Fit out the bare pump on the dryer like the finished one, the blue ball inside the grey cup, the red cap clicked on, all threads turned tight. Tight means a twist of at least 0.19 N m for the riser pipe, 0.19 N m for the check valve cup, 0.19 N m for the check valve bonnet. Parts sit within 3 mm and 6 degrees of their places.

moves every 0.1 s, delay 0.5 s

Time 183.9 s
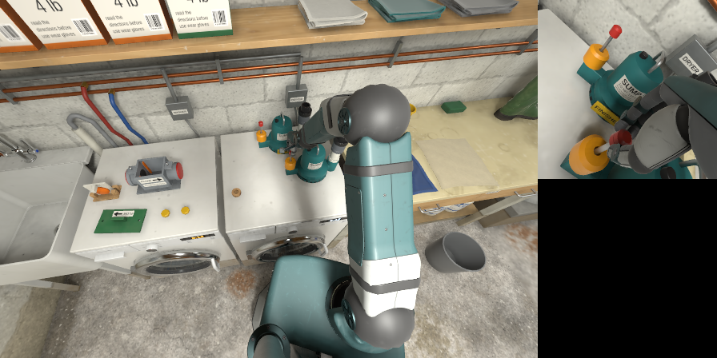C558 R526676399500600500485500599018t515530624i522562626m504563625e542555316 E515558

R501496500
R500491500t500500501i500499500
R500482499
R500473497501500500500t500493500i500506500m500507500
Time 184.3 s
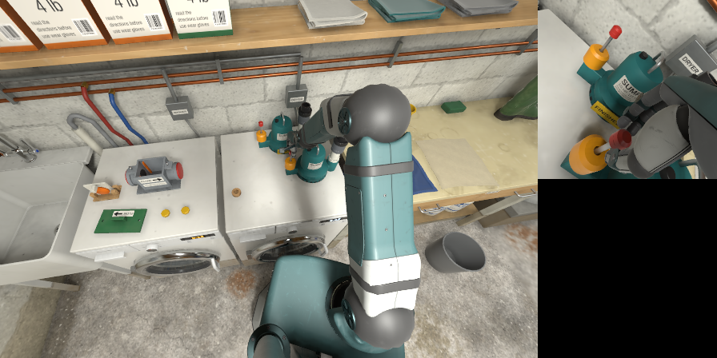C558 R526676399500600500485500599031t515524624i521570625m504570625e542555316 E515558

R502465492502500500500t500481500i500519500m500519500
R503460485503500501500t500472500i500525500m500527500
R504458476505500501500i500520500m500522500
R505459468507500501500i500512500
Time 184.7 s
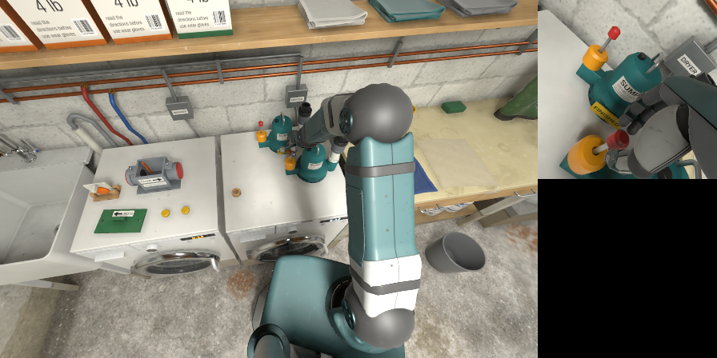C558 R526673399500600500485500599032t515524624i521571625m504570625e543553314 E515558

R507464461509500501500
R507470456509500501500
R507476455509500501500
R507481458508500501500
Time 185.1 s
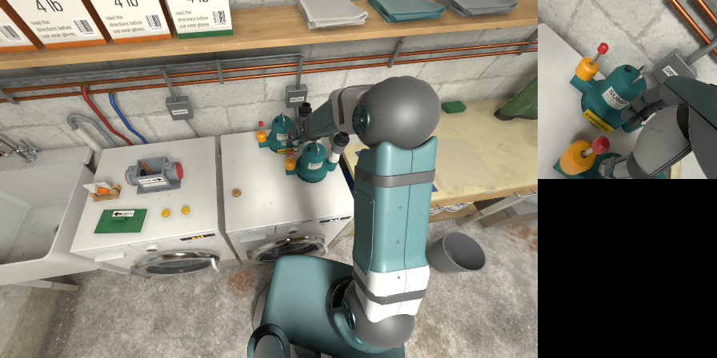C558 R527661396500600503485497599065t515507625i521587626m504587626e544545306 E515558

R505487469506501501500
R503492480504501501500
R502497491
hold
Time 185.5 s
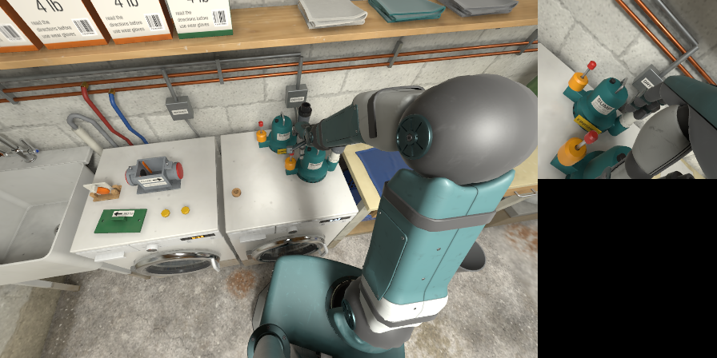C558 R529645381498599516485484598090t515494624i521599626m504599625e547533286 E515558

hold
hold
hold
hold
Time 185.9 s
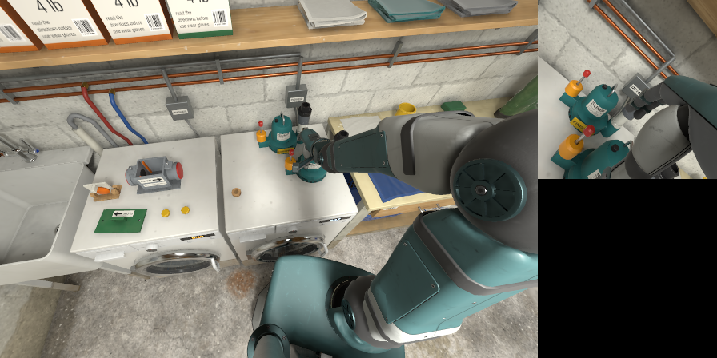C557 R531639368496597526486474596090t515494624i521599626m504599625e549529271 E515558

hold
hold
hold
hold
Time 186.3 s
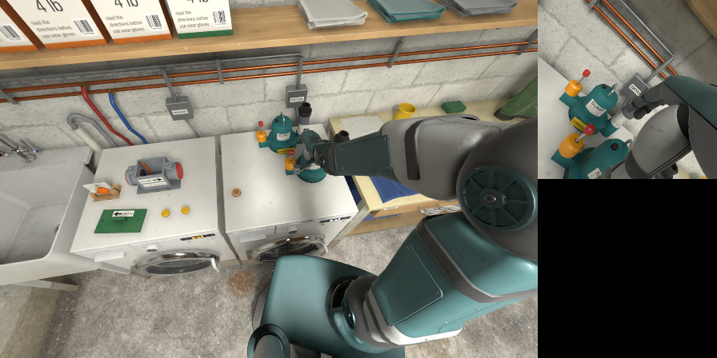C558 R532639367496597526486474596090t515494624i521599626m504599625e550528270 E515558

hold
hold
hold
hold
